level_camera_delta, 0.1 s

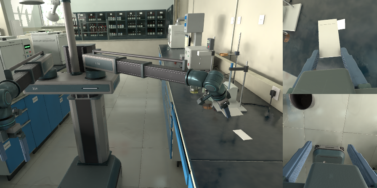R -486 461 591, 0 100 0, -100 0 6, 80. L 390 407 832, 46 77 44, 23 38 -90, 49. Camera 1446, -1 35 94, 100 3 0

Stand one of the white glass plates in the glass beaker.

R500500500500500500500 L519496538514521509491
